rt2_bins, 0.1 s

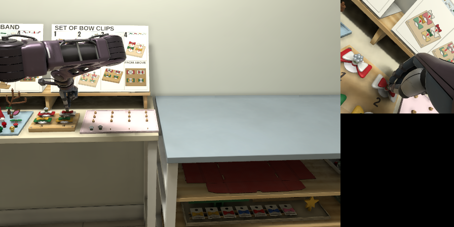R 489 -25 61, 1 0 -100, 91 42 1, 0, tips 12 32 104, 20 44 104, 5 46 103, -8 34 53, -18 33 48. Base. Camera -618 -817 578, 88 28 -38, 31 -95 3

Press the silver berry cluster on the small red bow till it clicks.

0 128 128 128 128 128 128 255 128 128 128 128 128 128 128 128 127 128 129 127 128 128 128 128 128 128
